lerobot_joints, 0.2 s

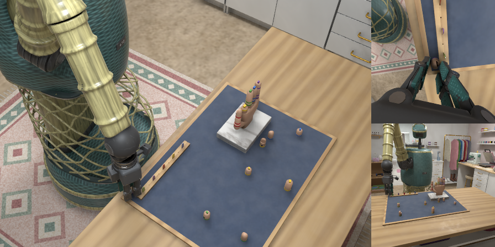R joints 161 13 -26 130 -8 -27 103, 494 -465 40, -1 -2 -100, 82 -57 0, 25. Torso joints 467. Camera 912 -982 1168, -26 56 -79, 90 43 1
{"j1.pos": 160.9, "j2.pos": 13.1, "j3.pos": -26.2, "j4.pos": 129.8, "j5.pos": -8.5, "j6.pos": -27.4, "j7.pos": 103.2, "grip.pos": 22, "t1.pos": 466.5}

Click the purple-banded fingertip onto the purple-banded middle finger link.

{"j1.pos": 160.5, "j2.pos": 13.2, "j3.pos": -26.2, "j4.pos": 129.9, "j5.pos": -8.5, "j6.pos": -27.0, "j7.pos": 103.1, "grip.pos": 22, "t1.pos": 466.6}
